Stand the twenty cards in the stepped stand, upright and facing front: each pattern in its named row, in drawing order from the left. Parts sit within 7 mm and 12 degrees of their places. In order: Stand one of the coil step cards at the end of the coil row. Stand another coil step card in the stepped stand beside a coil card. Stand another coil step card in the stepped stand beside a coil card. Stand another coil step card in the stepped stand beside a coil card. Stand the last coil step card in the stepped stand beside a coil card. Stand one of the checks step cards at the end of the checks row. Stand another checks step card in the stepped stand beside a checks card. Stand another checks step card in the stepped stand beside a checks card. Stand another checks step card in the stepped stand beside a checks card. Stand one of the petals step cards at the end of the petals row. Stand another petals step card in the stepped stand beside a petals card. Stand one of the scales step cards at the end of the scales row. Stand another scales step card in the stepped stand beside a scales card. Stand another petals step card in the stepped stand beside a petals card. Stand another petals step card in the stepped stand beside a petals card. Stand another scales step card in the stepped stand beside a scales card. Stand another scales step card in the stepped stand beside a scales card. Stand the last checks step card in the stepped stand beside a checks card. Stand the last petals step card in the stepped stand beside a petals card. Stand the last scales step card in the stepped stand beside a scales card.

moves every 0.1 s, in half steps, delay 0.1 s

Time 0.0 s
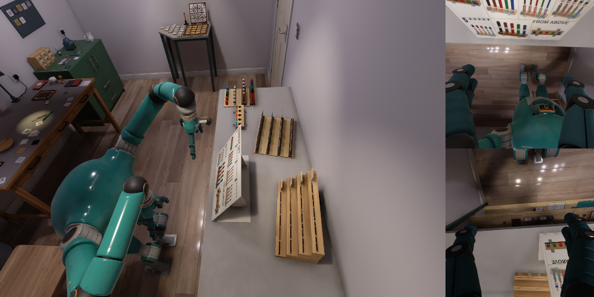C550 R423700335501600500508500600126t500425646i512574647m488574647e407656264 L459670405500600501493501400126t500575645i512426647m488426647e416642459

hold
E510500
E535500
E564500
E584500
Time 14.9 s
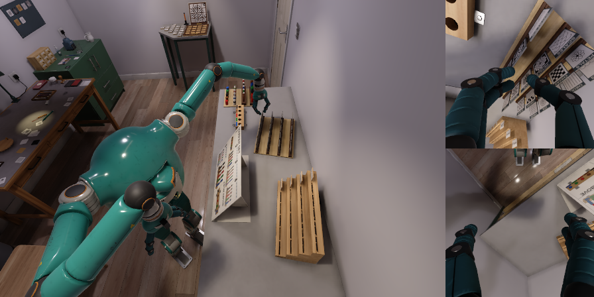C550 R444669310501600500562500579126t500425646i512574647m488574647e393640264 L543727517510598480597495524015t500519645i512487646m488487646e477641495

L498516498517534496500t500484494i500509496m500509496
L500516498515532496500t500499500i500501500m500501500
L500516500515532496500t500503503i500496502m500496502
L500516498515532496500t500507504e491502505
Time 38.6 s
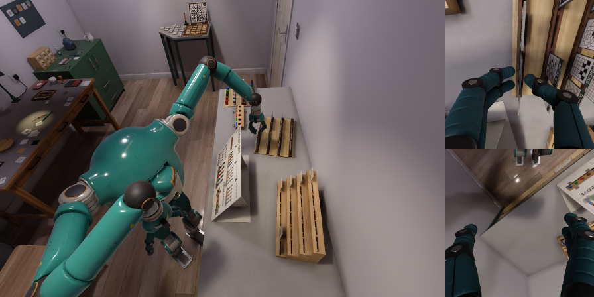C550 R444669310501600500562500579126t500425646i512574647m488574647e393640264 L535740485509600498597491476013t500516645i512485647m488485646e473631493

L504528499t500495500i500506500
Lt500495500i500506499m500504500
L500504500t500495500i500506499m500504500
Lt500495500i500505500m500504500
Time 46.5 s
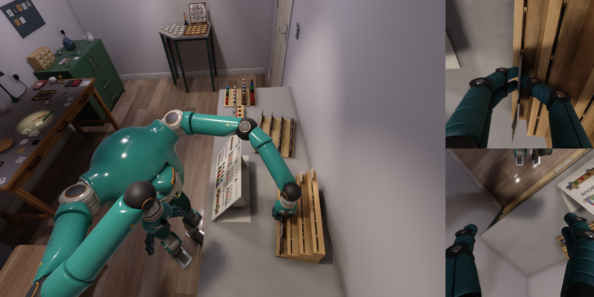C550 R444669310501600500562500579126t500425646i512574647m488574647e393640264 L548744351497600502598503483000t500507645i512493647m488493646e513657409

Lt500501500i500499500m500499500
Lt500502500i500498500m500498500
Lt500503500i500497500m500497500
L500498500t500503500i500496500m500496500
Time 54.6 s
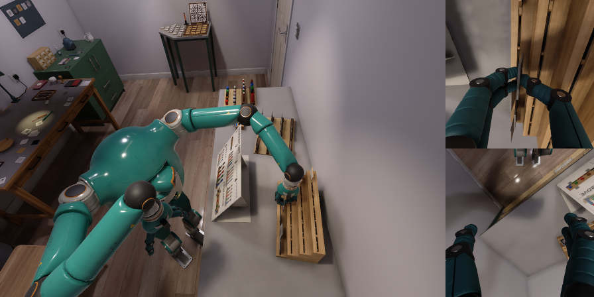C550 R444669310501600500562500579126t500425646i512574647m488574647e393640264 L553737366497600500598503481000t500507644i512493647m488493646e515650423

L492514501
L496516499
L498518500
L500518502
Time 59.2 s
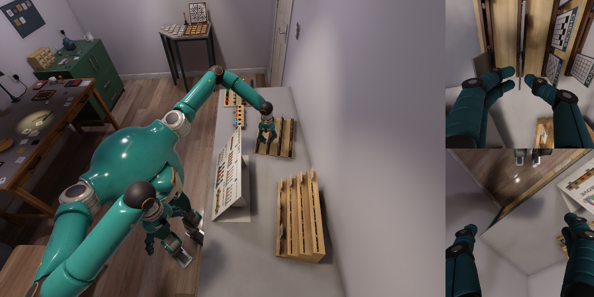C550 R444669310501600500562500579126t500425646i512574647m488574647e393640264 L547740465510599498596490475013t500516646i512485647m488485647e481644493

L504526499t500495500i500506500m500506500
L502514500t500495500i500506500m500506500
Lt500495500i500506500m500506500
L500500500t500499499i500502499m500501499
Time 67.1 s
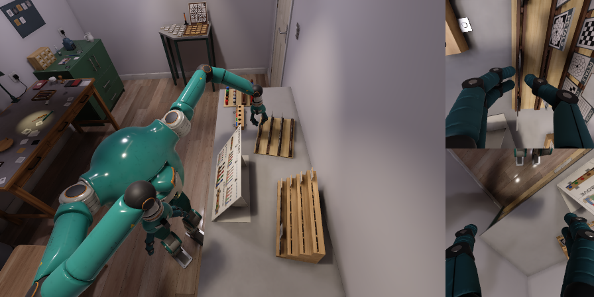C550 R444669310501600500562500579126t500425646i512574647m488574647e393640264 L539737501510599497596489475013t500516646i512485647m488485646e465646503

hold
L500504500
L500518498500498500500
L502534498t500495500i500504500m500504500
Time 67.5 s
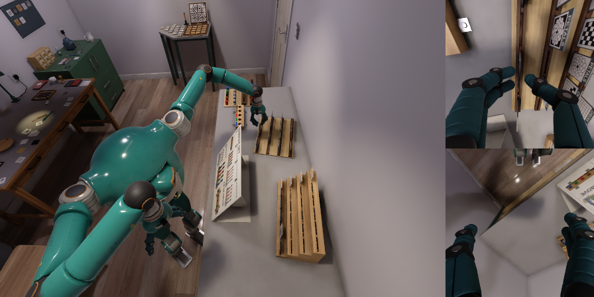C550 R444669310501600500562500579126t500425646i512574647m488574647e393640264 L539737501510599497596489475013t500516646i512485647m488485646e465646503

L504536499i500505500m500505500
L506528499t500495500i500505500e526494486
L504514499t500495500i500505500m500505500
Lt500495500i500505500m500505500
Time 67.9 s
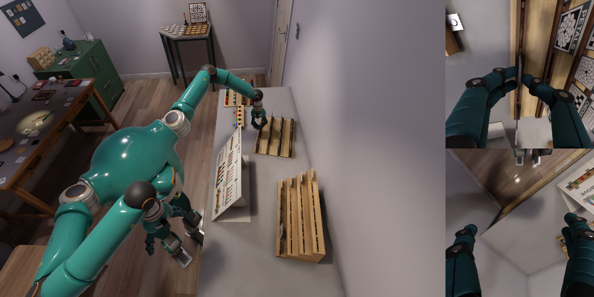C550 R444670310501600500562500579126t500425646i512574647m488574647e393640264 L540744501510599498596490476004t500511646i512490647m488490647e470645500

Lt500495500i500505500m500505500
Lt500498499i500502499m500501499
L500498500t500488493i500509495m500509495
L498484500t500477486i500517490m500517491
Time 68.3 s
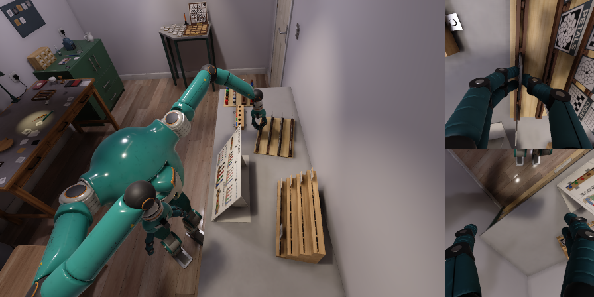C550 R444669310501600500562500579126t500425646i512574647m488574647e393640264 L540744501510599497596489476000t500509646i512492647m488492647e471645500

L498466500t500471481i500523487m500522488e485486504
L498448490t500473482
L498438471
L503448440t500474483
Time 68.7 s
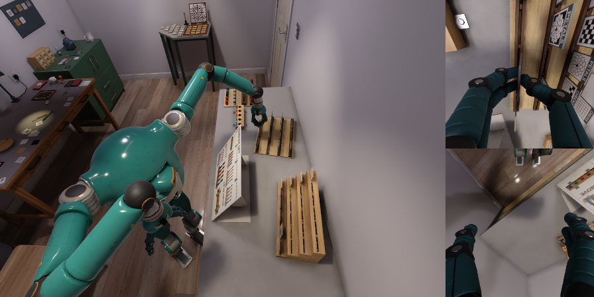C550 R444669310501600500562500579126t500425646i512574647m488574647e393640264 L539736499511599497596489476000t500507644i512493646m488493646e468643501

L505464414
L505476396500498498500
L506482392e517502492
L506486392498500498500
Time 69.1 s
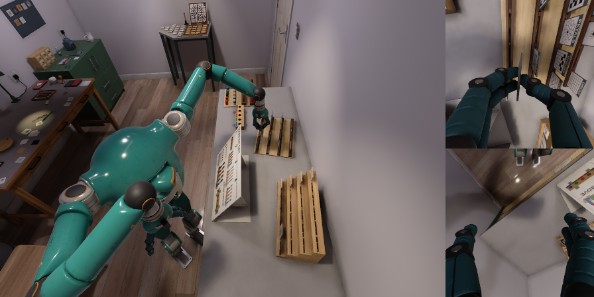C550 R444669310501600500562500579126t500425646i512574647m488574647e393640264 L540728480512599498597488477000t500506644i512493646m488493646e467640501

L506488392
L504492391498498498500
L506492390499498496500
L506492390
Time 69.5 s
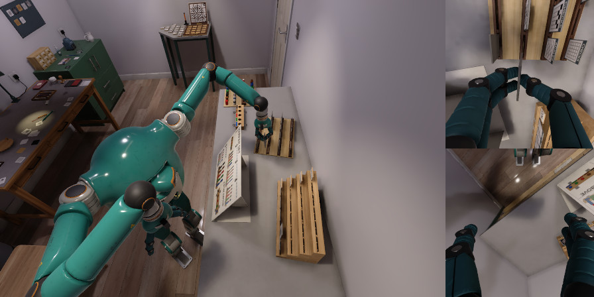C550 R444669310501600500562500579126t500425646i512574647m488574647e393640264 L541726456514599497596486477000t500506644i512493646m488493646e474641497

L504492391498500498500
L504492391499498496500
L506490390497498495500
L506490390499498496500
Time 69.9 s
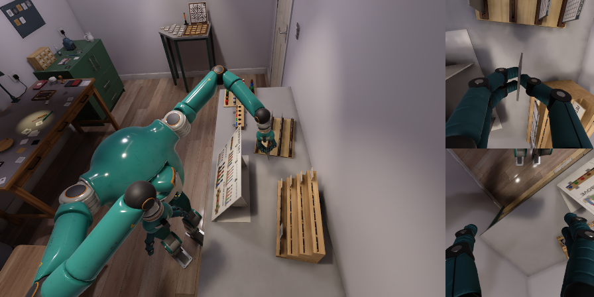C550 R444669310501600500562500579126t500425646i512574647m488574647e393640264 L543724432517599497596483478000t500506644i512493646m488493646e485642490

L506490392499500496500
L506490392499500496500e556498434
L506488392499498496500
L506486392499498496500
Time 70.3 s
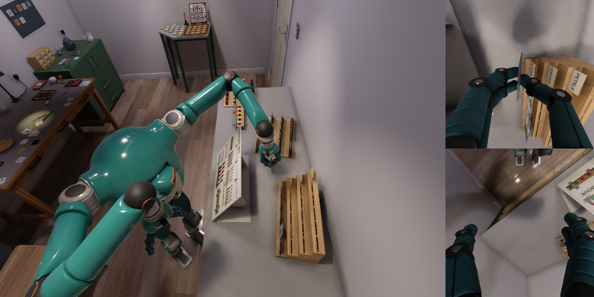C550 R444669310501600500562500579126t500425646i512574647m488574647e393640265 L544721408520598496596480479000t500506644i512493646m488493646e498643477

L504494393498500498500
L506490392499500496500
L504492391499498496500e536498406
L504494389499498496500
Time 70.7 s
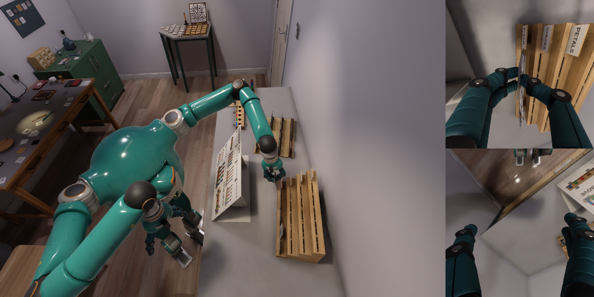C550 R444669310501600500562500579126t500425646i512574647m488574647e393640265 L545720384522597495595477480000t500506644i512493646m488493646e508644459

L506494390499500496500
L506494392499500496500
L504500393499498496500
L504500389499498496500
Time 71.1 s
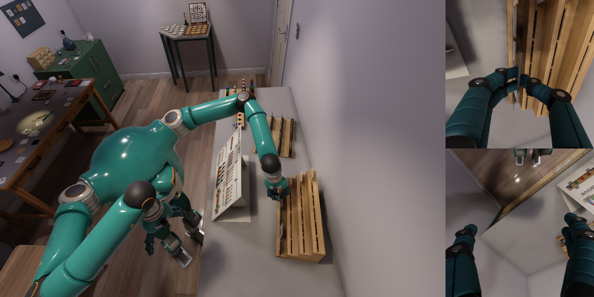C550 R444669310501600500562500579126t500425646i512574647m488574647e393640264 L546719360525597495595475481000t500506644i512493646m488493646e513644437

L506500390499500496500
L506506392499500496500
L506510394
L505520400498500498500t500475484m500522488
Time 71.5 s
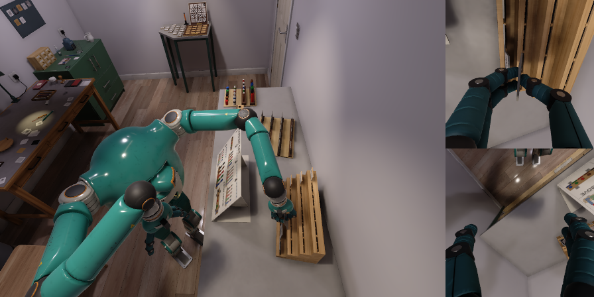C550 R444669310501600500562500579126t500425646i512574647m488574647e393640264 L547720336527596495594472482000t500506644i512493646m488493646e513648413

L505528412
L504534444498500498500
L502532474
L503522494
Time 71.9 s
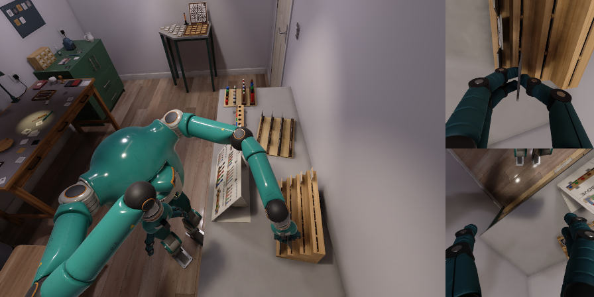C550 R444669310501600500562500579126t500425646i512574647m488574647e393640264 L548726320528596495594471482000t500507644i512493646m488493646e507656394

L502508500500500498500
hold
hold
L502504498500498500500
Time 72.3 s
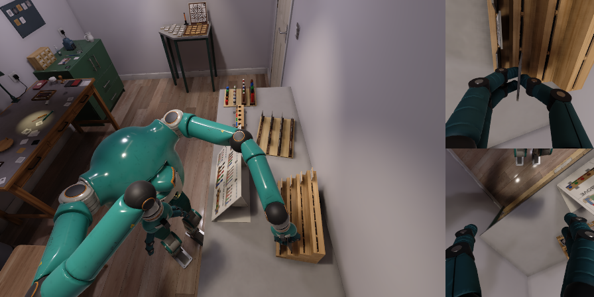C550 R444669310501600500562500579126t500425646i512574647m488574647e393640265 L548728320529596495594471482000t500507644i512493646m488493646e507657393

L504510499500496502500
L502516498
L502516500
L502518500
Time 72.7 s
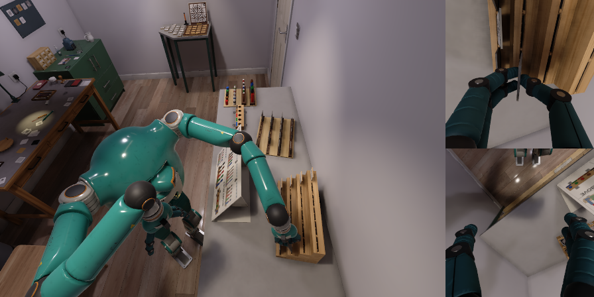C550 R444669310501600500562500579126t500425646i512574647m488574647e393640264 L548730319528596495594471484000t500507644i512493646m488493646e506659391

L504518501
L508512499
L513504496
L517504496
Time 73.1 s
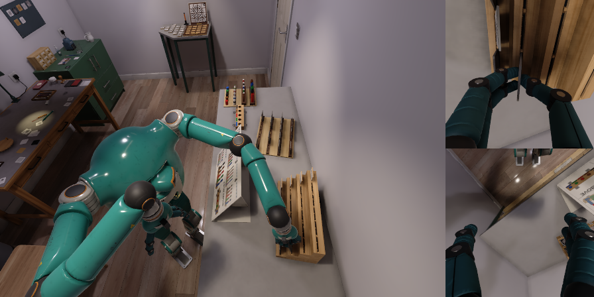C550 R444669310501600500562500579126t500425646i512574647m488574647e393640264 L549733319528596495594472484000t500507644i512493646m488493646e506661391

L518508499
L512508500
hold
hold
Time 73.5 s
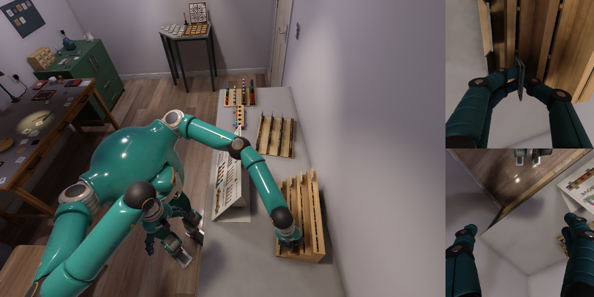C550 R444669310501600500562500579126t500425646i512574647m488574647e393640264 L552734319528596495595472483000t500507645i512493646m488493645e505663388

hold
L502502498t500486493i500512495m500512495
Lt500500499i500501500m500501500
Lt500501500i500499500m500499500
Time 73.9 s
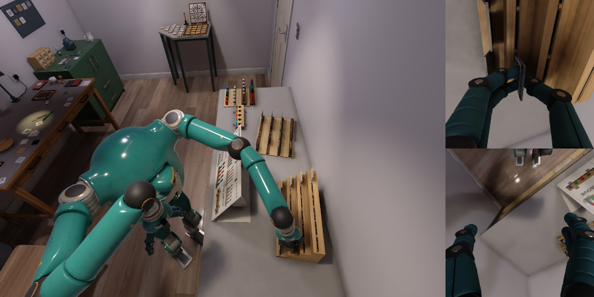C550 R444669310501600500562500579126t500425646i512574647m488574647e393640264 L552734319528596495595472484000t500508645i512493646m488493646e505663388

Lt500502499i500497500m500497500
L500498500t500502499i500496500m500496500
L500492500t500504499i500494500m500494500
L500476500t500505500i500494500m500494500
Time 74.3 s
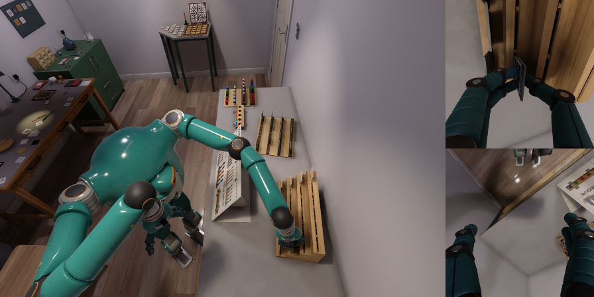C550 R444670310501600500562500579126t500425646i512574647m488574647e393640264 L552734319528596495594471484004t500512645i512490646m488490646e505663388

L498462502t500504501i500496501m500496501
L501448510
L503440523
L506452553
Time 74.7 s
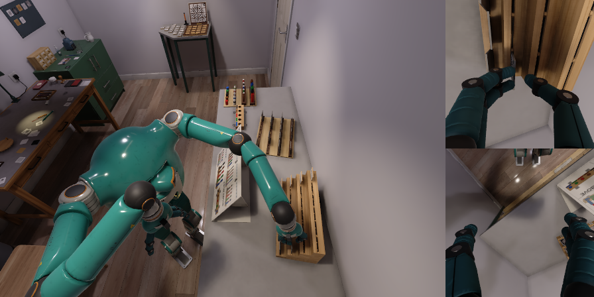C550 R444669310501600500562500579126t500425646i512574647m488574647e393640264 L553725320528596495594471484014t500516645i512485647m488485646e506659390

L508472582500502500500e535458590
L511488601
L512494607500500500500
L512498609500500498500
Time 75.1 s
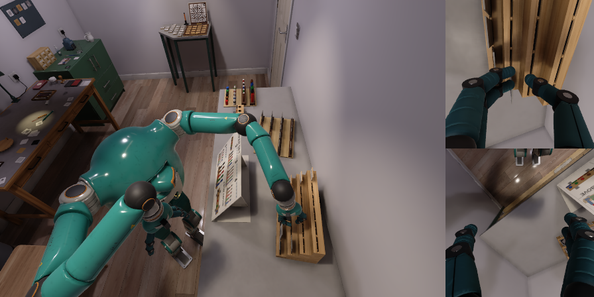C550 R444670310501600500562500579126t500425646i512574647m488574647e393640264 L555719338529596495594471483014t500516646i512485647m488485647e512650408

L510502609
L510504607500502500500
L512504607500502500500
L512506609500502498500
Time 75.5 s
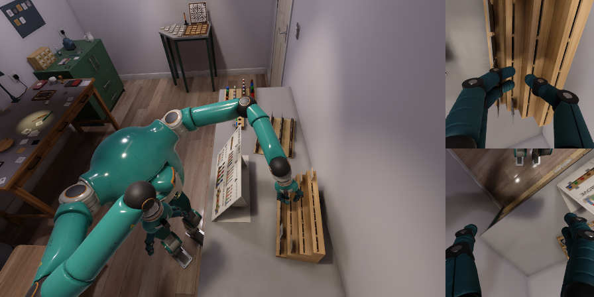C550 R444669310501600500562500579126t500425646i512574647m488574647e393640264 L557720362530595494594470482014t500516646i512485647m488485647e514647432

L512504609
L512506609e477490588
L512506607500502498500e471490585
L512508607e468496580
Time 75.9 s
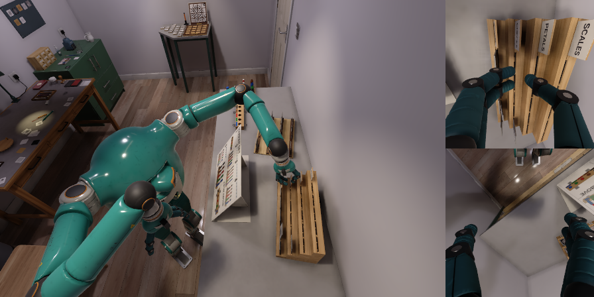C550 R444670310501600500562500579126t500425646i512574647m488574647e393640264 L560721386531595494593468482014t500516646i512485647m488485647e511645453

L512508609e462496579
L512508609500502498500e461496571
L512510607
L512510607498500498500
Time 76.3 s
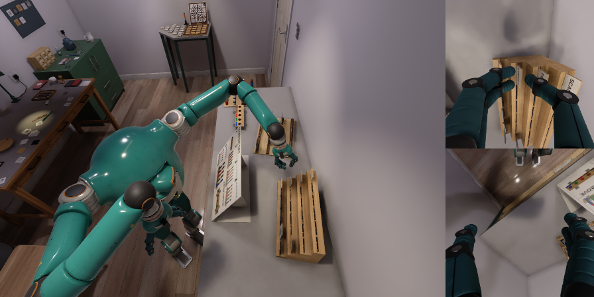C550 R444669310501600500562500579126t500425646i512574647m488574647e393640264 L563722410532594493592467480014t500516646i512485647m488485647e503644470

L510510607498500498500
L510508607500502498500
L512508609500502498500
L514508609500502498500
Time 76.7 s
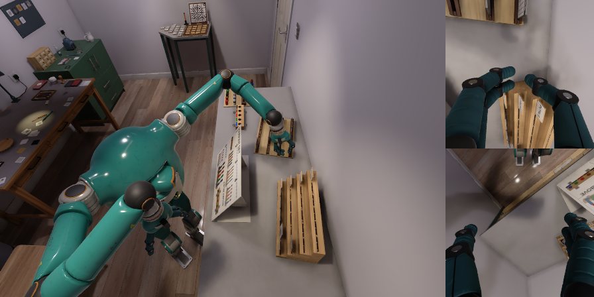C550 R444669310501600500562500579126t500425646i512574647m488574647e393640264 L565724433534594492592466479014t500516646i512485647m488485647e493644483

L512508607500502498500
L512508607
L512508609500500498500
L512506609501500496500
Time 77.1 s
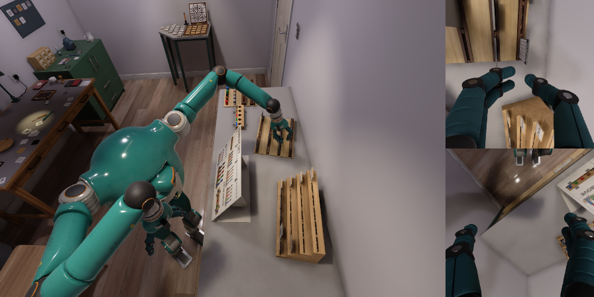C550 R444669310501600500562500579126t500425646i512574647m488574647e393640264 L568726457534594492591465479014t500516646i512485647m488485647e485642490

L512504609
L512506609500502498500
L512506607
L512510607500502498500
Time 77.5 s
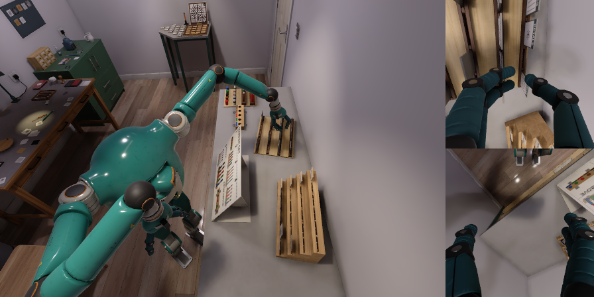C550 R444669310501600500562500579126t500425646i512574647m488574647e393640264 L571727481536593491590463478014t500516646i512485647m488485647e482642492

L511514605
L512524599
L512532585500502498500
L510534556
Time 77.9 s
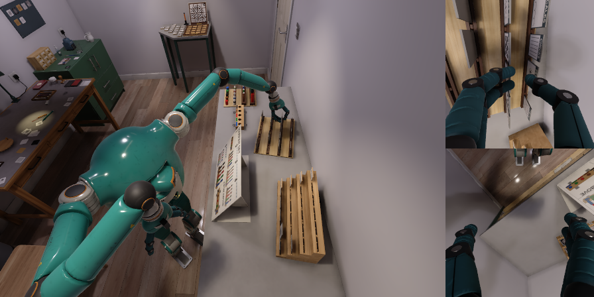C550 R444669310501600500562500579126t500425646i512574647m488574647e393640264 L573732503536593491590463478014t500516646i512485647m488485647e486645490

L506530529
L501518510
L500506502
hold
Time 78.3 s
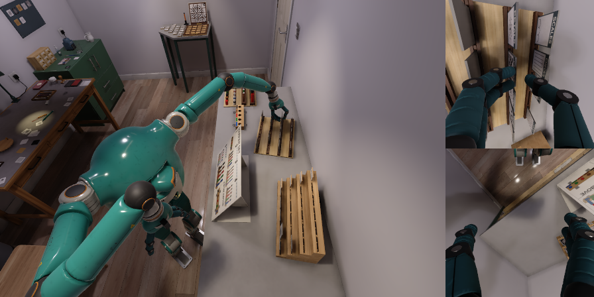C550 R444669310501600500562500579126t500425646i512574647m488574647e393640264 L574737509537592491590462477014t500516646i512485647m488485647e491650487

hold
L498510500
L496518501
L498526500500500502500
L502528498t500496500i500505500m500504500
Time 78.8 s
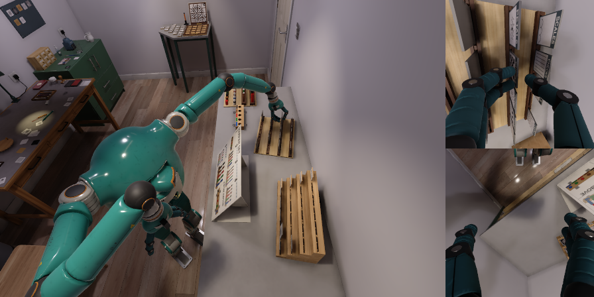C550 R444669310501600500562500579126t500425646i512574647m488574647e393640264 L574739510537592491590462477014t500516646i512485647m488485647e491651487

L504528499t500495500m500505500
L504524499t500495500i500506500m500505500
L502514500t500495500i500506500m500505500
L502504500t500495500i500506500m500505500
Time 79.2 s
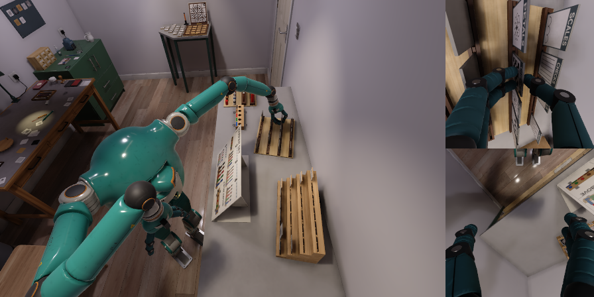C550 R444669310501600500562500579126t500425646i512574647m488574647e393640264 L574745509536593491590463477005t500512646i512490647m488489647e494655485

Lt500499500i500501500m500505500
Lt500494497i500505497m500504498
L500498500t500483491i500514493m500512494
L498486500t500473483i500521488m500519489
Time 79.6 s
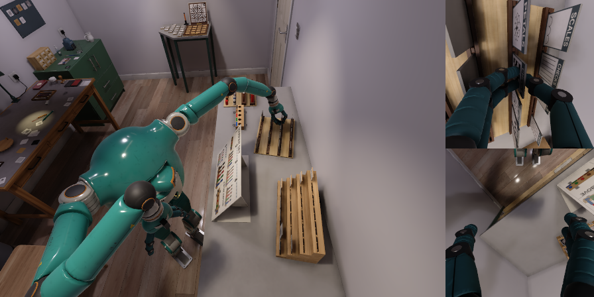C550 R444669310501600500562500579126t500425646i512574647m488574647e393640264 L575745509536593491590463477001t500511646i512492647m488492647e494655485

L496468499t500471482i500523487m500521488
L495448491
L495438477t500474484i500523488
L492444446500500502500t500475484m500521488
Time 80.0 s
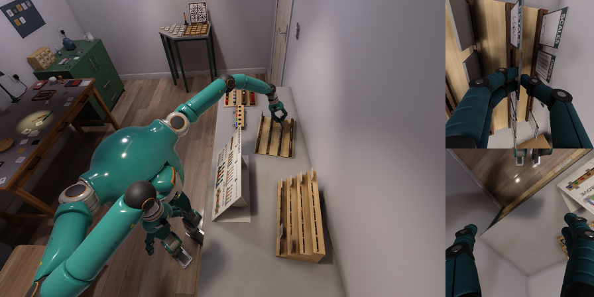C550 R444669310501600500562500579126t500425646i512574647m488574647e393640264 L574739508536593491590463477000t500507644i512493646m488493646e491651487

L490458418
L490468402500498502500
L489476397501498504500
L487482397
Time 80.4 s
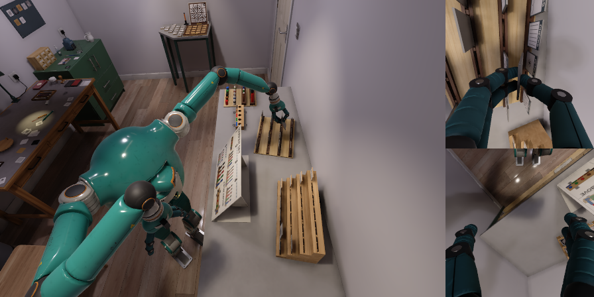C550 R444669310501600500562500579126t500425646i512574647m488574647e393640264 L572728492536593491590463478000t500507644i512493646m488493646e483643492

L487484397
L487486395499498504500
L490488393501498506500
L490490393
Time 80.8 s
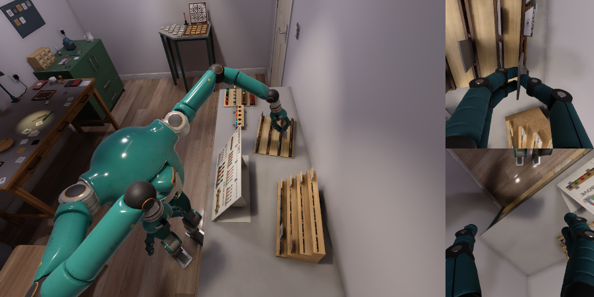C550 R444669310501600500562500579126t500425646i512574647m488574647e393640264 L569725470534594492591465478000t500507644i512493646m488493646e482641492

L488490393499500504500
L487488395499498506500
L487486395499498506500
L489484395501500504500e538504461
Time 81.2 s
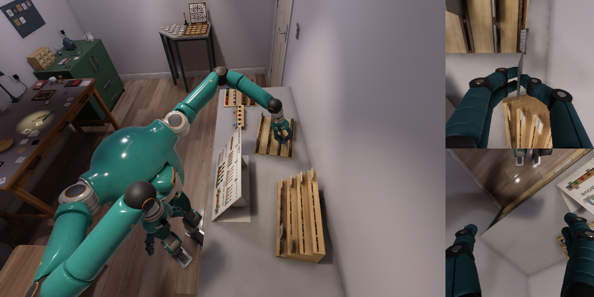C550 R444669310501600500562500579126t500425646i512574647m488574647e393640264 L567722446531595493593469479000t500507644i512493646m488493646e488643488

L489484395501500504500e541500456
L490480393499498504500t500476485i500524487m500522488e542498450
L485488395501498506500
L488486393501498504500
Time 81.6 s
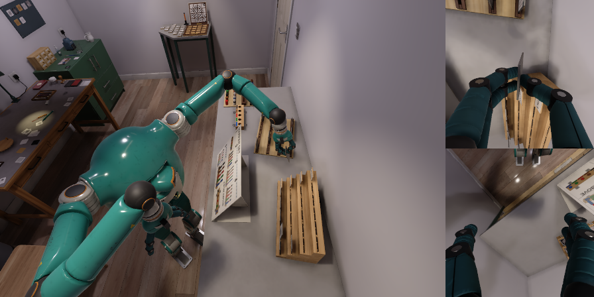C550 R444670310501600500562500579126t500425646i512574647m488574647e393640264 L564719423528596494594472479000t500507644i512493646m488493646e497643478

L490492393501498504500
L490496393499500504500
L488498393499500504500
L487498395501498504500
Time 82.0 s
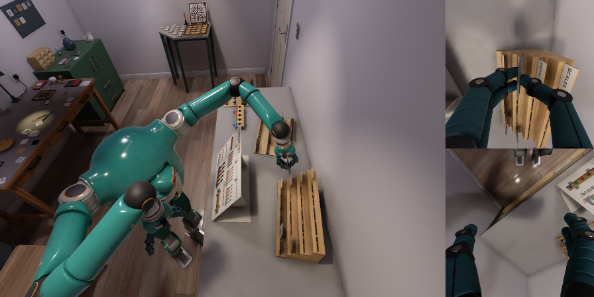C550 R444669310501600500562500579126t500425646i512574647m488574647e393640265 L561716400525597495595475480000t500507644i512493646m488493646e506644464

L488500393501498504500e529500411
L488502393499500504500
L488502393499500504500
L488504393
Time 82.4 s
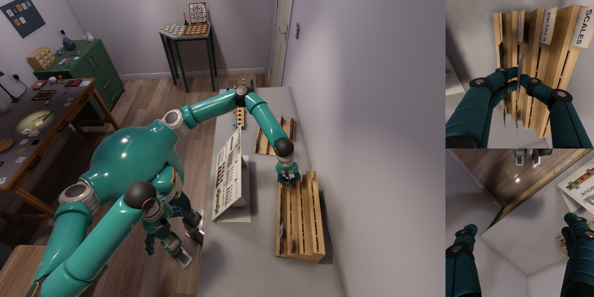C550 R444670310501600500562500579126t500425646i512574647m488574647e393640264 L558717376521598496596478481000t500507644i512493646m488493646e513645445

L490508393502498502500
L490510393
L487514395500500502500
L488524403500500502500
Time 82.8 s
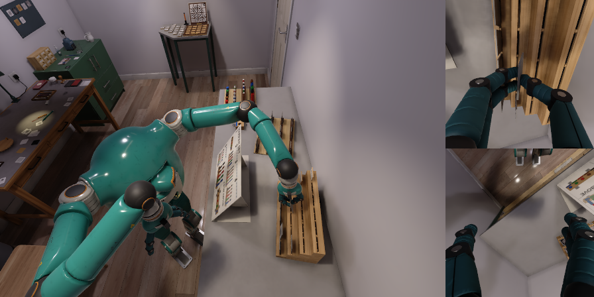C550 R444669310501600500562500579126t500425646i512574647m488574647e393640264 L556718353519598497596480482000t500507644i512493646m488493646e514648423

L490534416500500502500
L494536447
L498532475
L501520494
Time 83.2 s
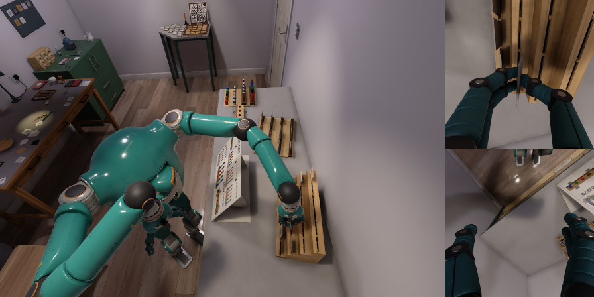C550 R444670310501600500562500579126t500425646i512574647m488574647e393640264 L553725335517598497597482481000t500507644i512493646m488493646e512655404

hold
hold
Lt500476486i500524486m500522487
hold
L500506500503498505500
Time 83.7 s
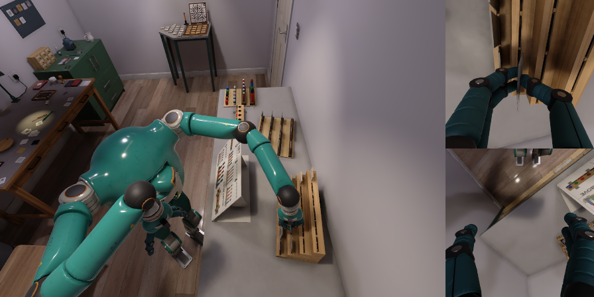C550 R444669310501600500562500579126t500425646i512574647m488574647e393640264 L553727334518598497597482481000t500507644i512493646m488493646e511656403

L500512500505498509500
L498516498
L500514500
L500516500
